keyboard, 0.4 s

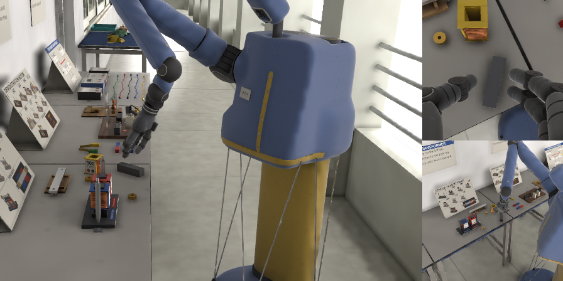R -271 682 1828, -39 91 15, 35 0 94, 46, tips 0 -35 177, 15 33 178, -15 34 178. Base. Camera 780, 1 33 95, 100 -4 0

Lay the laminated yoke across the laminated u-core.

> d1 f25 w4 e7 j1 x1
